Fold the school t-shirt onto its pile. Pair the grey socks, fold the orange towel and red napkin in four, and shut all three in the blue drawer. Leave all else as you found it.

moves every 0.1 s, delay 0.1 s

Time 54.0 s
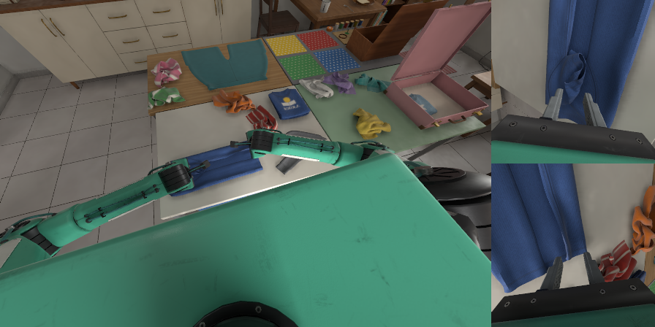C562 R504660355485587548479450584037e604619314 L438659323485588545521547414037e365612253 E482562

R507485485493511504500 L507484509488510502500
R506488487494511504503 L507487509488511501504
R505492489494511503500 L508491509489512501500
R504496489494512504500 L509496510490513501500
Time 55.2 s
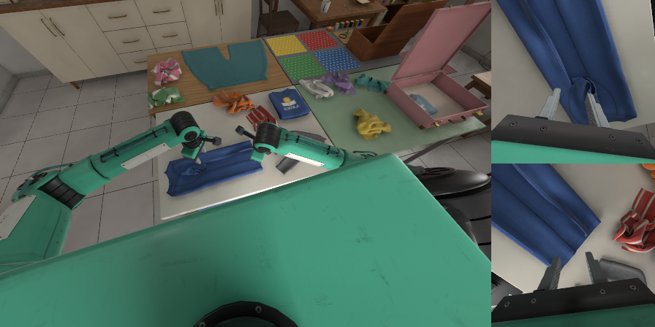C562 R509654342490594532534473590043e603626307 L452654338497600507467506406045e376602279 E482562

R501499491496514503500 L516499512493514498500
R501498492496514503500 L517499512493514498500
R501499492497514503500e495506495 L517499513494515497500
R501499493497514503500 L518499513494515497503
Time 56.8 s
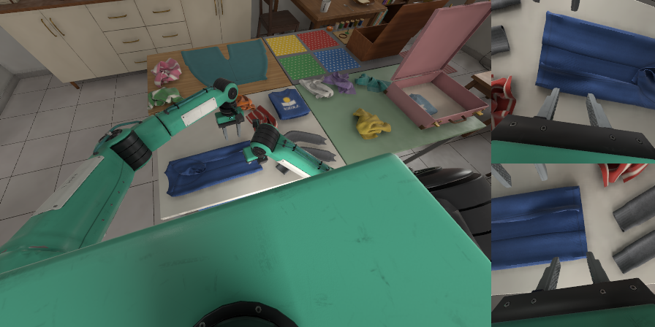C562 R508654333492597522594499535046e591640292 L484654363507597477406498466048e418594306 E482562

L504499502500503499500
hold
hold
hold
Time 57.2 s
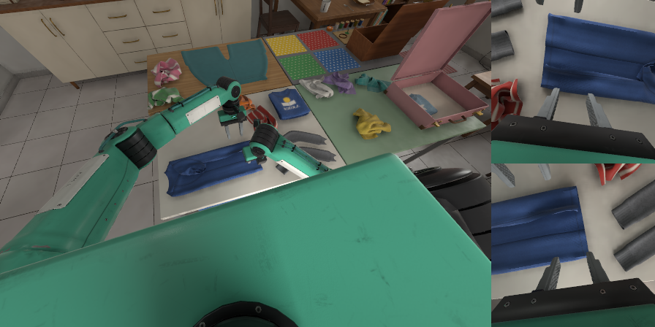C562 R508654334493597523595500531046e590641291 L486654365507597476405499470048e422593307 E482562

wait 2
R499499498
R498499498
hold
L498498499
hold
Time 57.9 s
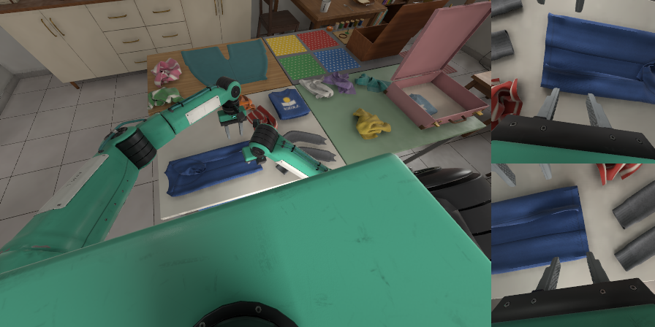C562 R508654333493597523595500531046e590641291 L486654365507597476405499469048e422593307 E482562

L500499499
R500501498 L503501499501500500500
R501503497 L506503500
R501506497499501500500 L509506502501500500500
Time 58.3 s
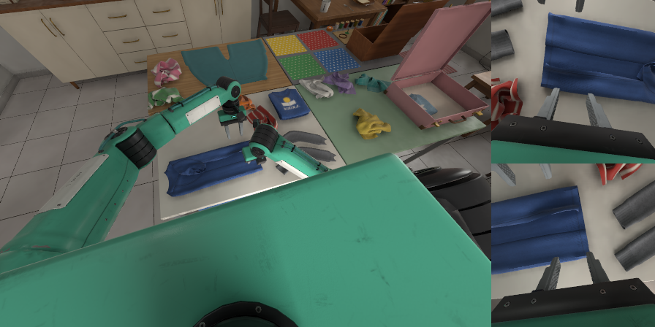C562 R508654333493597523595500531046e590641290 L487654365507597477405499469048e423593307 E482562

R501509496 L512509503502500500500
R501514496498500499500 L515514502502500500500
R501517496 L515518502502499500500
R500520497 L513520501
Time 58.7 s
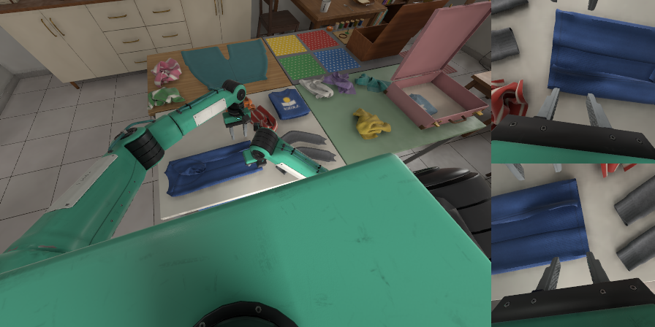C562 R508659332493598521595500531046e591642289 L492658366507597479405500469048e428594307 E482562

R500522498 L509521500502500500500
R499520500500500500500 L506519498
R499516500 L505516497
R499512500 L502512498
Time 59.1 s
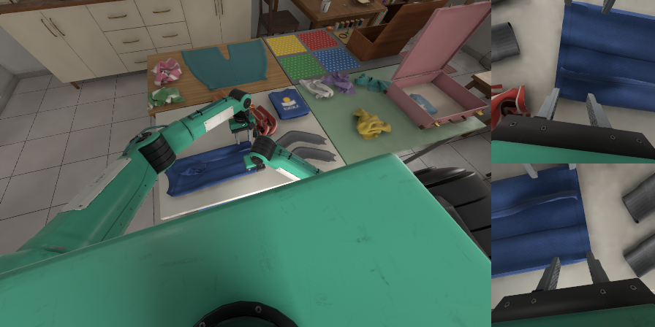C562 R508669332494598520595500531046e593642284 L497669367507598481405500469048e435598306 E482562

R500508500 L500509498500500500500
R499503500 L500504498
L500500498
hold
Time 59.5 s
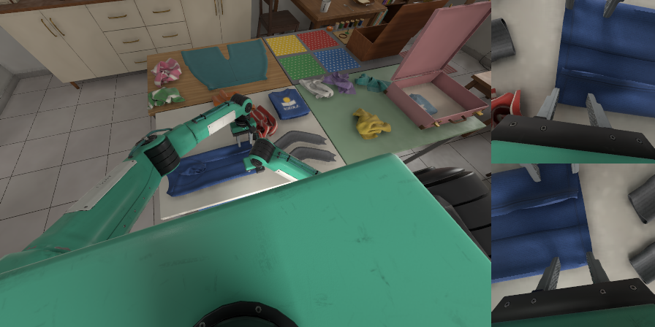C562 R508672332493598520595500531046e593642284 L497672366507598480405500469048e437599305 E482562

R500499499
R500500499
R500501499 L500500498
R499501499 L500502498
R499502500 L500502498
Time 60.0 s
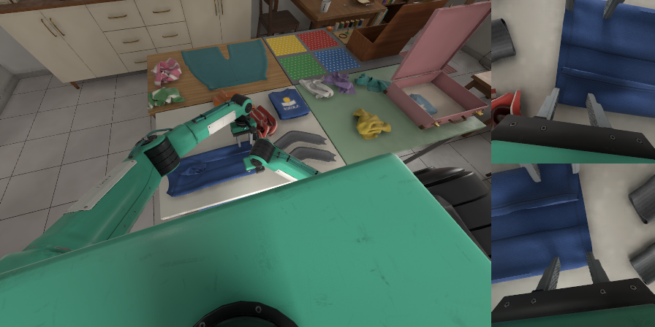C562 R508673332493598520595500531046e594642284 L497673366507598480405500469048e437600305 E482562

R499502500 L499502498
R499502499 L499502498
R499502499 L499502498
R499502500 L500502498
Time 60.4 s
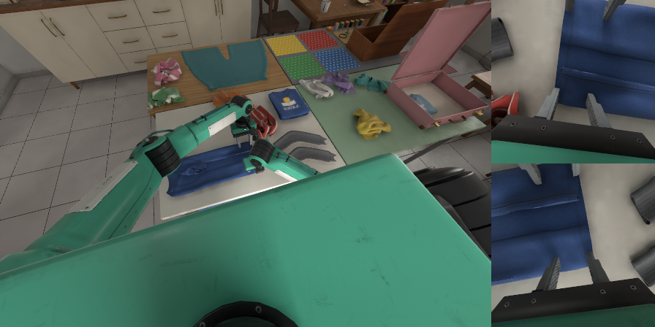C562 R508674333493598520595500531046e593642283 L497674366507598481405500469048e437600305 E482562

R500502500 L500503498
hold
R500502499500500500494 L499502499500500500492
hold
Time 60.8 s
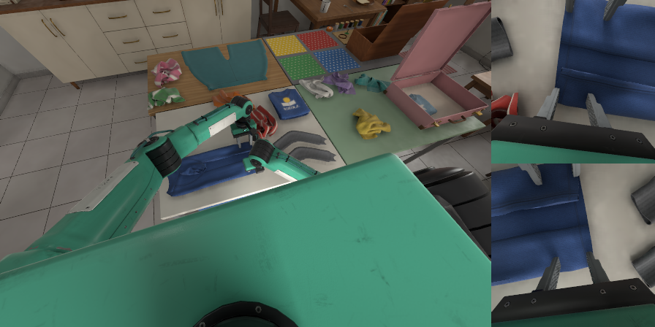C562 R508674333493598520595500531046e594642284 L497674366507598481405500469048e437600305 E482562

L500502498
hold
R499502499500500500494 L499502498500500499495
hold
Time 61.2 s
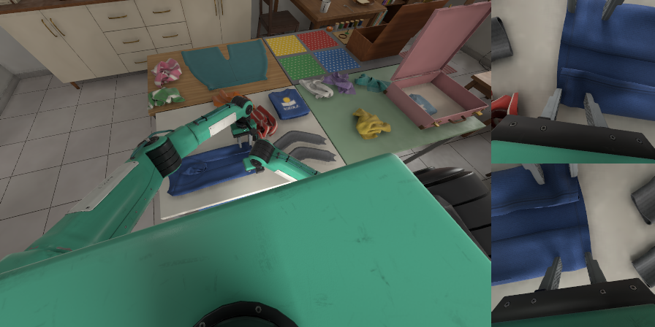C562 R508674333493598520595500531035e594642284 L497674366506598481405500469035e437600305 E482562

R500502499500500500494 L499502499500500500493
hold
R500502499500500500493 L500502499500500500494
hold
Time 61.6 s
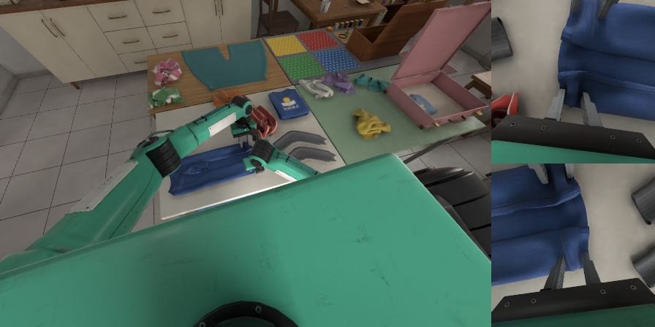C562 R508674333493598520595500531023e594642284 L497674366507598481405500469023e437600305 E482562

R500503499499500499494 L499502498500500500494
hold
R499502499500500500493 L499502499500500500493
hold
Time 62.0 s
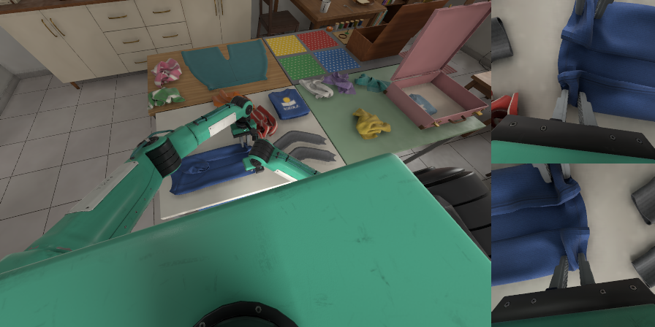C562 R508674333494598520595500531012e593642284 L497674366507598481405500469012e437600305 E482562

R500502499500500500494 L499502498500500500494
R500502499500500500494 L499502498500500500494
hold
hold
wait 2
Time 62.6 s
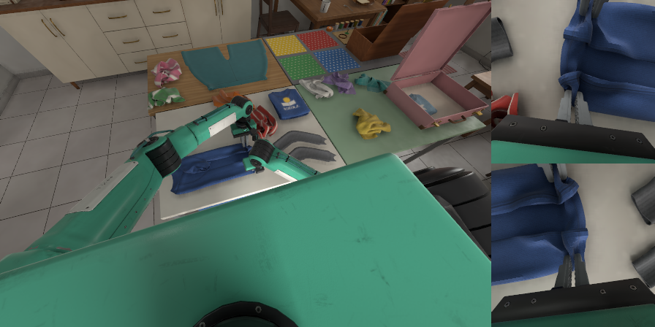C562 R508674333493598520595500531007e593642284 L497674366506598481405500469007e437600305 E482562

hold
R500503499
L499503499
R500502499
L499502498
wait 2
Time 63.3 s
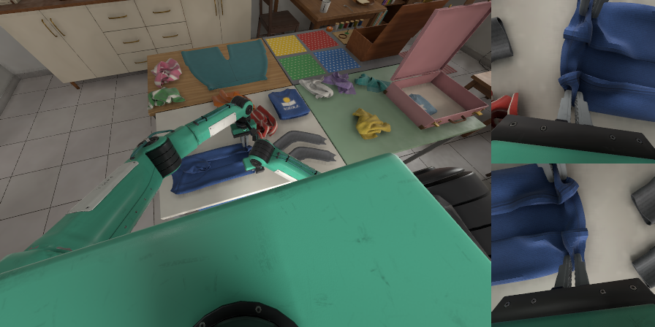C562 R508674333493598520595500531007e593642284 L497674366506598481405500469007e437600305 E482562

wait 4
R500503499
hold
hold
R500502499 L499503499
hold
hold
L499502498
R499503499
hold
R500502499
hold
hold
hold
R500503499
hold
L499503499
R500502499
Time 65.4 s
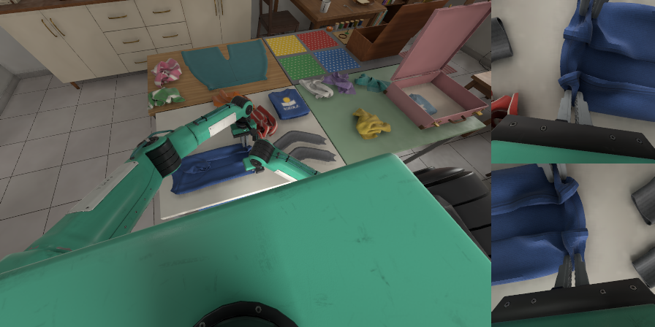C562 R508674333493598520595500531007e593642284 L497674366506598481405500469007e437600305 E482562

hold
L499502498
R500503499
hold
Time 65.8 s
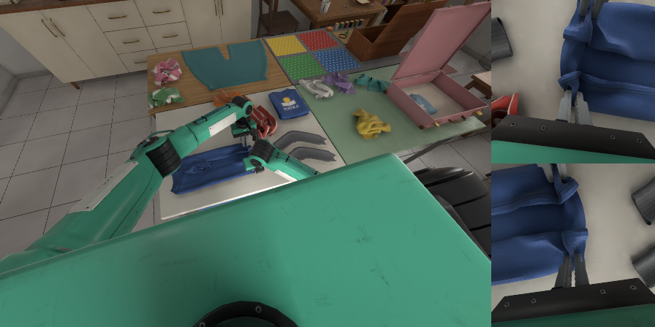C562 R508674333493598520595500531007e594642284 L497674366506598481405500469007e437601305 E482562

hold
hold
R500502499
hold
hold
R500503499
hold
L499503499
R500502499
hold
hold
R500503499 L499502498
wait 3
R500502499
hold
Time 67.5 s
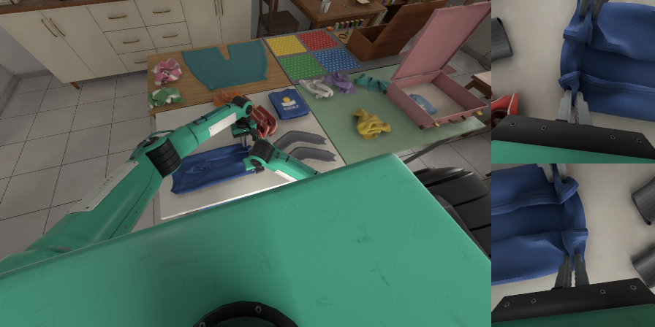C562 R508674333493598520595500531007e594642284 L497674366506598481405500469007e437601305 E482562

hold
R498499499 L498498498500500499500
R497494498500500499500 L496494498
R495488497 L494488497500500499500
R492482497501501498500 L492482496500500498500
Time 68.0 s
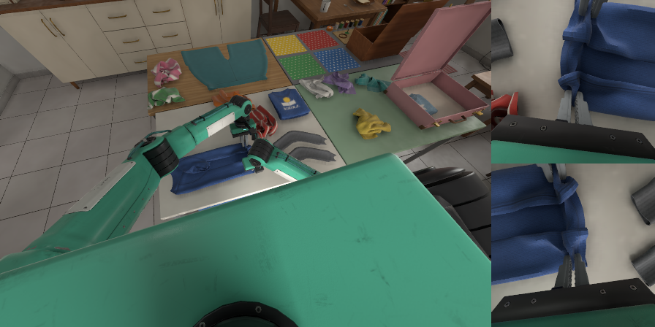C562 R507672332494598520595500531006e592643284 L496672365507598481405501469007e434600305 E482562

R489478496 L490477496501500497500
R487476495501500498500 L487475495501499497500
R485475494501500497500 L485476494500499497500
R484476494 L484477494500500497500
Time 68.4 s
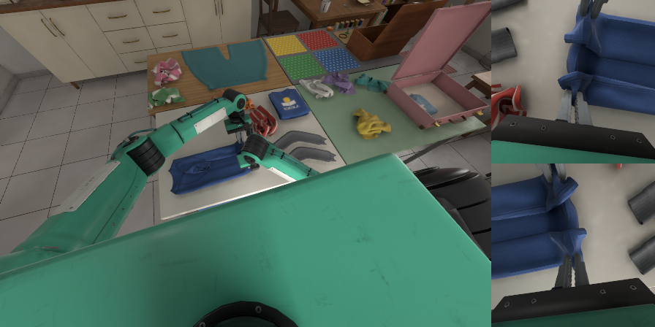C562 R503663331497598521595496530006e586644288 L492663364511598482405505468007e426599305 E482562

R481477493500500498500e480495527 L482477494501500498500
R480478493500500498500e491477553 L481478493501500498500
R479480493501500498500e495464566 L480480493500500497500
R479482493501501498500e490461562 L479482492500500497500
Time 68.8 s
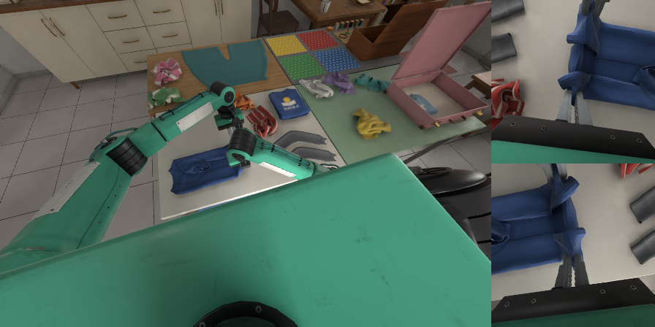C562 R493652328500597523595492530006e578636308 L483652361515597483406509468007e411597302 E482562

R478484492500501498500e482464552 L477483491
R477485491500500498500e477468542 L476485491501500498500
R476486491500500498500e473471534 L476487491501500497500
R475488491e470475527 L475488491500500497500
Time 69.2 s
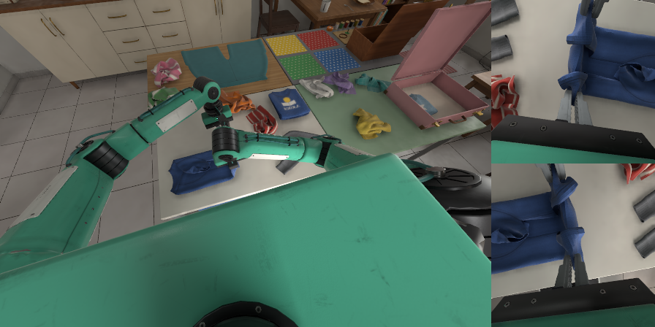C562 R484646325504597524595489529006e568622328 L473646358519597485406513468007e399597298 E482562

R474491491500500498500e468478522 L474490490500500497500
R474492491500500498500e467480518 L474492490
R473494490500500498500e467483513 L474494491500499498500
R473496490500500498500e467483511 L474497491501499497500
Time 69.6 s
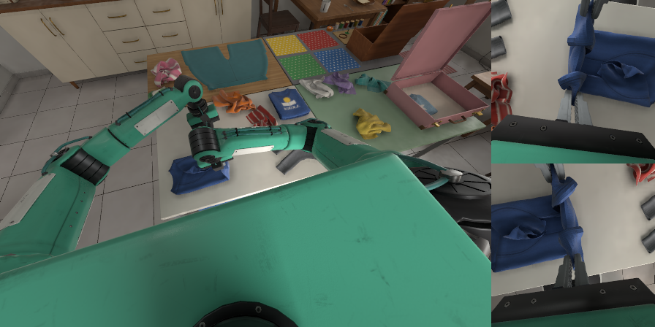C562 R472642321507597524595485529006e553613335 L461642354522596485407517468007e389596292 E482562

R473499490e468478512 L474500490501500497500
R473501490501501499500e468475512 L474501490
R474502491501501498500e467473510 L474502491500500498500
R475503491500500498500e467472508 L474504491500500497500
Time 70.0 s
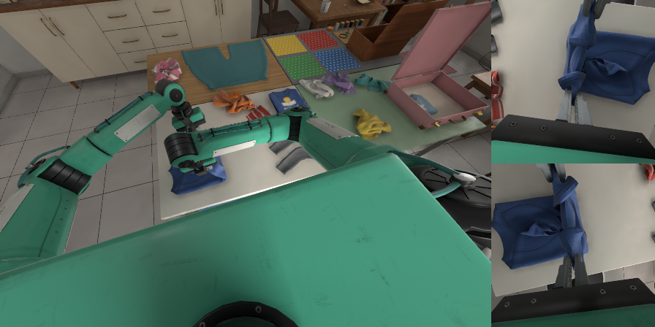C562 R460643317511596525594482528006e539602340 L450643350526596486408520468007e379597284 E482562

R475506490500500498500e468473506 L475507490501500497500
R475508491500500498500e468474503 L476509491501499498500
R476511491501500499500e468475500 L477511492501499498500
R478513492501500499500e472485496 L478513492501500497500
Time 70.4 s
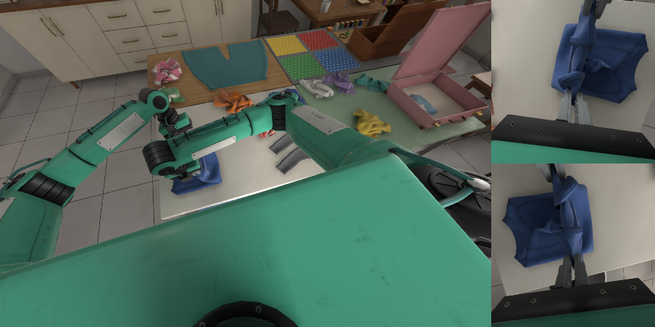C562 R449647313514595526594479528006e524591342 L439647347530595488409525467007e372599275 E482562

R480515493500500498500e476497491 L479515492501500497500
R481517493500500498500 L481517493
R482518493501500498500 L482518493501500498500
R484520493 L484521493501500497500
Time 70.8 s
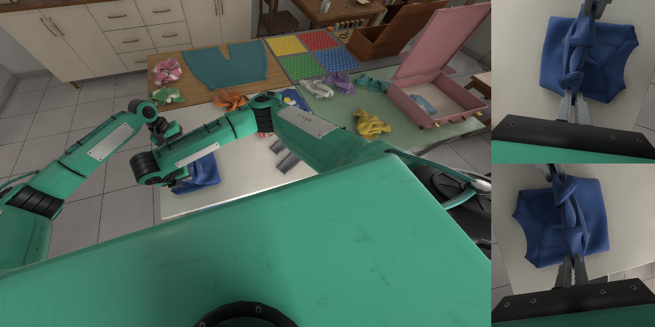C562 R441654311517595527593475527006e516590338 L431654344533594489410528467007e368600270 E482562

R485522493501500499500 L485522494501500497500
R487522495501500498500 L487522495501499498500
R490520496500500498500 L490520496501499498500
R494517497500500499500 L493517497500500498500e500503496
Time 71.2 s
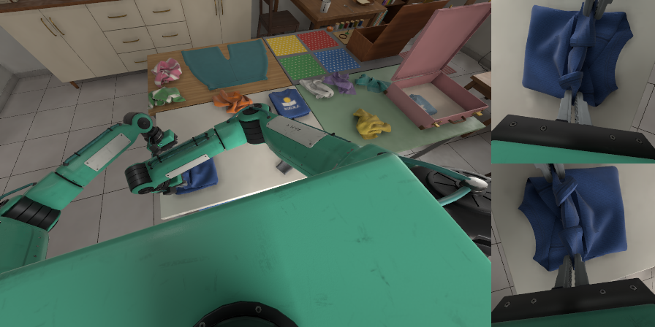C562 R435664309521594528592472527006e508595331 L424664342537592490411532467007e366604263 E482562

R496513497 L496513498500500499500
R498509498501500500500 L498508499
L500504498
R501500499
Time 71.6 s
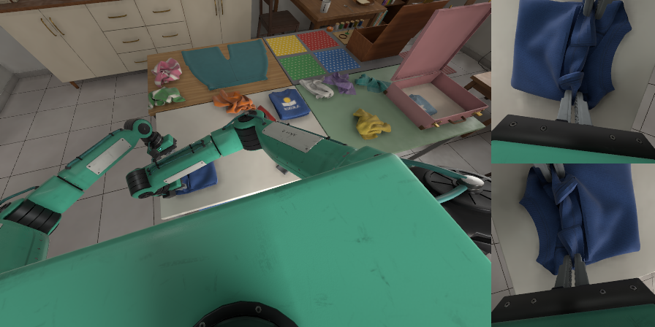C562 R433669308522593528592471527006e505598327 L422669341539592490412534467007e366605261 E482562

hold
L501499500
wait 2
L502499500
R502499500 L503499500
hold
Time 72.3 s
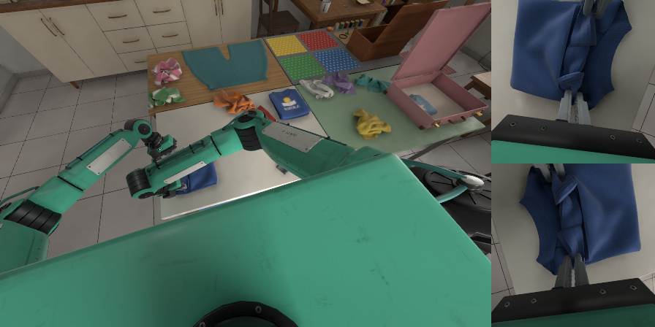C562 R432669308521594528592471527006e505598327 L422670341539592490412534467007e366605261 E482562

hold
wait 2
R502500499500500500514 L501499499500500499513
hold
R501499500
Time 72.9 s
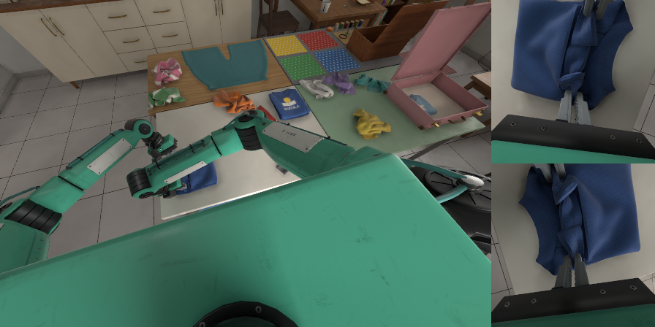C562 R433669308521594528592471527008e505598328 L422669341539592490412534467011e366605261 E482562

hold
hold
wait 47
R499496498 L498496499
R496493496500500501505 L495493499501500501505
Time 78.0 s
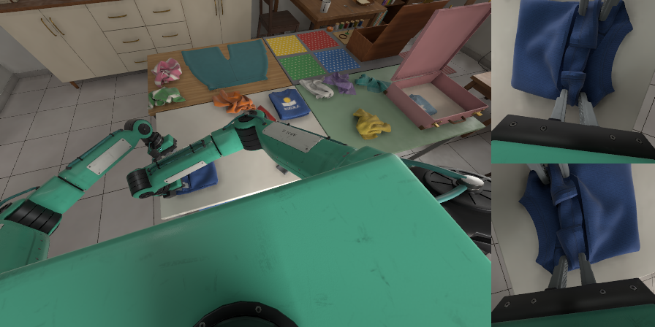C562 R433669308522594528592471527020e505598327 L422669341539591490412534467020e365605261 E482562

R494489495 L493488498
R493484495500500502507 L492484498500500502506
R494478495499500503500e498490505 L493479500500500503500
R498474496498499504506e502488509 L497475501499501505507
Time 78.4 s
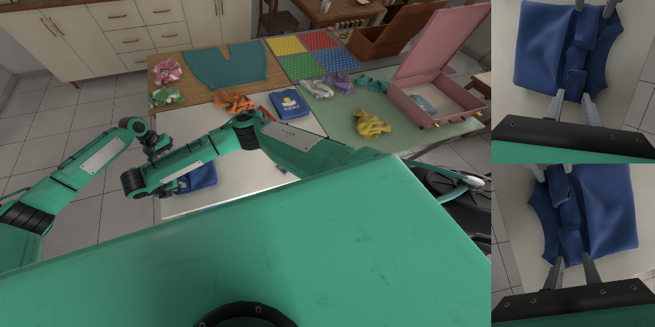C562 R430664306519594528593473527032e503595328 L418664341537592491411533467031e363602260 E482562

R502473497499499505500e508490511 L500472503498501507500
R506475498498500506509e512492512 L504474504497501508508
R513483501498500508500 L511483505497501510500
R519492504497499509504 L519492506496501512504
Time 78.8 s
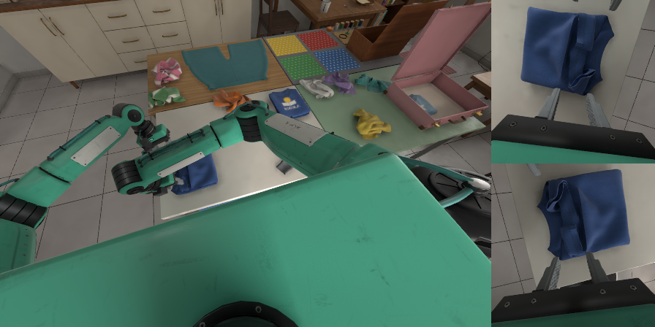C562 R431653305511596525594482528047e510592334 L419653343527595488408522468046e364597267 E482562

R524498506497499507500 L524497507497501510500
R526499507498499506500 L526499508498501508503
R526500506499499505500 L526500507498501506500
R526500507499500504504 L526500506498501505500
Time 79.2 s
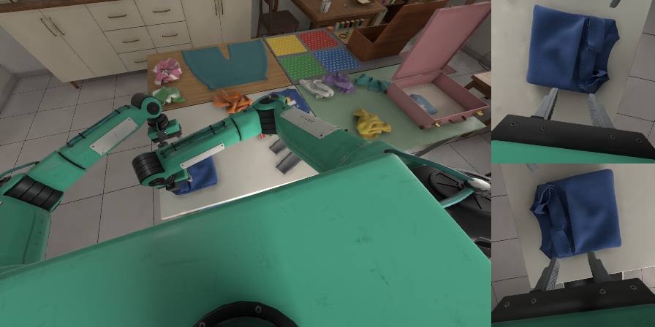C562 R439652307501598522595492530051e521593339 L427652345514598484406509468053e370596275 E482562

R527501507499500503500e531499511 L526500507499500504500
R527501507499500502500 L526500507499500503500
R523501507499500502500 L524501506499500502500
R519501506 L520501505500500502503
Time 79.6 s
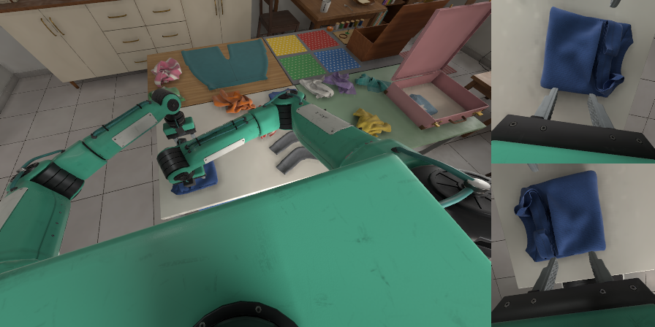C562 R452652311495598520595498530055e537594344 L439652349508598481405501469053e381597286 E482562

R514500503500500501500 L514500503
R510500501 L510499502
R505500501
R502499500
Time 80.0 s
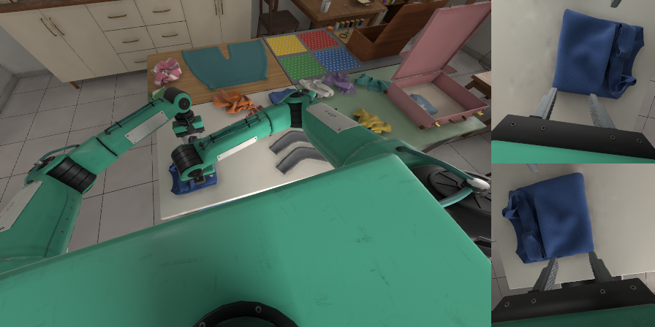C562 R457653313494598520595500530055e542594345 L445653351506598481405500469056e384597288 E482562

hold
L501499499
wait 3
R502502500 L503501499
R505505502 L505504500500500501497
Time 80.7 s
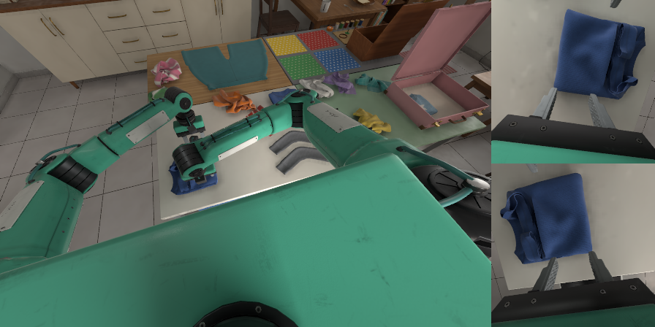C562 R457653313494598520595500530055e543594345 L445653351507598481405500469056e384598288 E482562

R507508503 L507508501
R508510504500499501497 L509511501499500500500
R509515505 L510515500
R509518505e511504499 L511517500
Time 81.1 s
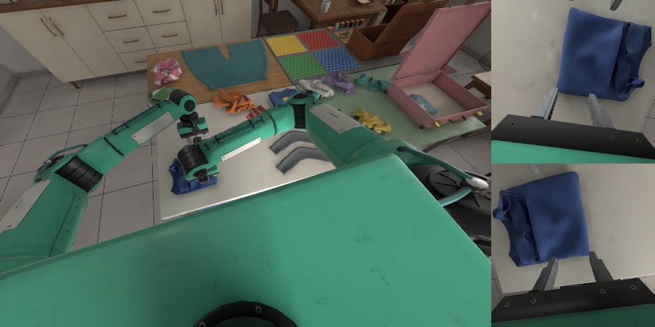C562 R460657315493598520595500531052e547596345 L448657351506598480405499469053e388600290 E482562

R506520504e508505498 L508519499
R504521504e505507497 L504520498
R502519502 L503519497
R501515501500500500500 L502515497
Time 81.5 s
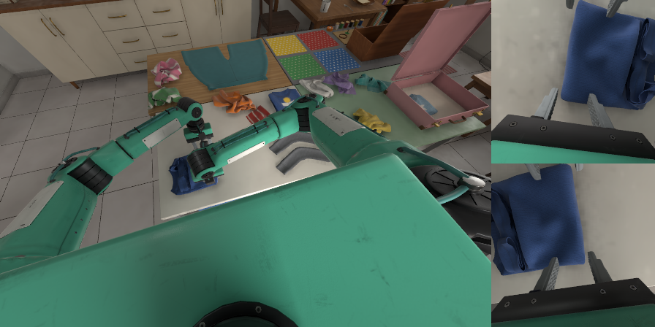C562 R462666317493598520595500531052e549598344 L451665351506598480405499469053e391603289 E482562

R500511500 L501511498
R500507499 L501508498
R500503499
L500500499
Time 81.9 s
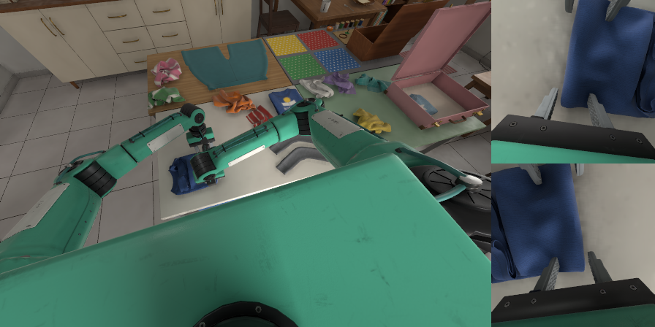C562 R462671317493598520595500531052e550601343 L452671351506598480405499469053e392605289 E482562

hold
hold
hold
hold
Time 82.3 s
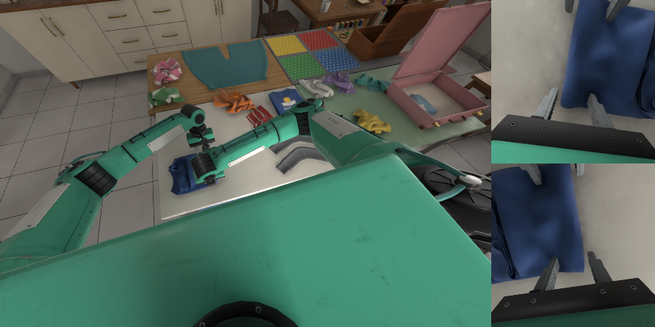C562 R462671317493598520595500531052e550601343 L452671351506598480405499469053e392605289 E482562

L500499499
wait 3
R500500500 L500500499
R499501500 L500501499
R500502499 L500502498
R500502499
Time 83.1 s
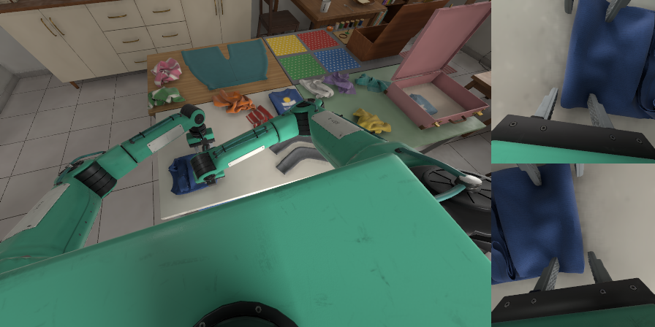C562 R462672318493598520595500531052e550601343 L451672351506598480405499469053e392605288 E482562

R500502500
R500502500 L501501499
R501502499
R501502499 L500501499
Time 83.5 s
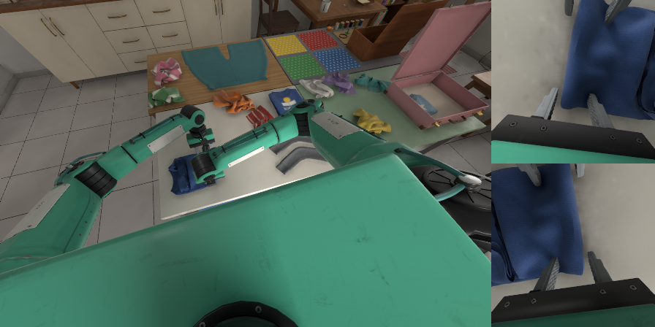C562 R462673318493598520595500531052e550601343 L451672350506598480405499469053e392606288 E482562

L500501499
R500501500500500500495 L500501499500501500493
hold
L500500499500500500500
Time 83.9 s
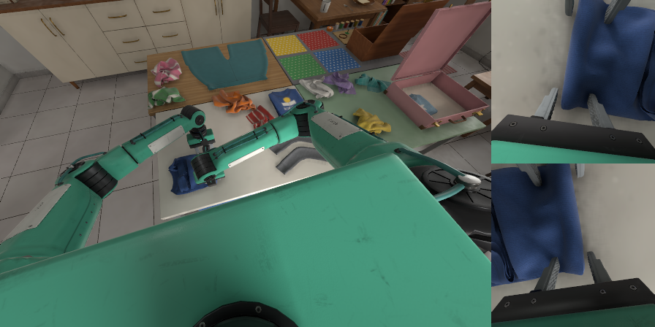C562 R462673318493598519595501531047e550602343 L451673350506598480405499470053e392606288 E482562

R501502500 L501501499
R501502500500500499494 L501501499500500500493
L501501499
hold
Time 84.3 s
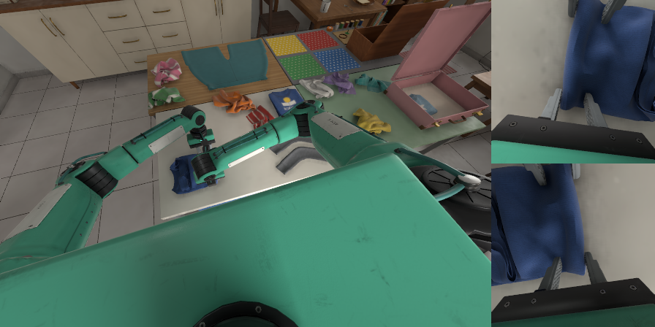C562 R462673318493598519595501531041e550602343 L451673350505598480405499470039e392606289 E482562

L501502499
R501502500500500499492 L501502499500500499494
L501501499
R502502500501500500495 L501501499500500500494
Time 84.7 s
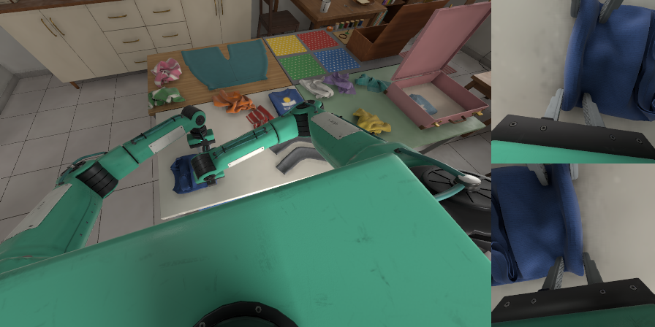C562 R461673318493598519595501531034e550602343 L451673351505598480405499470034e392606289 E482562

L501502499
R502502499500500499493 L501502499501500499494
hold
R501502500500500499494 L501502499500500499493
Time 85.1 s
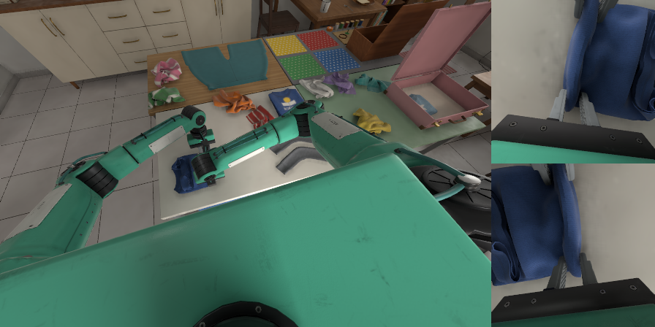C562 R462673318492598519595501531023e550602343 L451673351505598480405499469023e392606289 E482562

hold
R502502499500500499493 L501501499500500500493
hold
R502502500500500499493 L501502499500500500493
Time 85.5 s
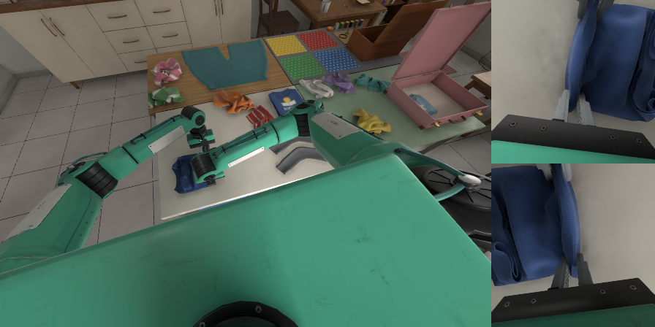C562 R461673318493598519595501531014e550602343 L451673351505598480405499469013e392606289 E482562

R502502500500500499493 L501502499500500499493
R501502499500500500495 L501502499500500499495
R501502499500500500495 L500502499500500500495
R501502499500500499495
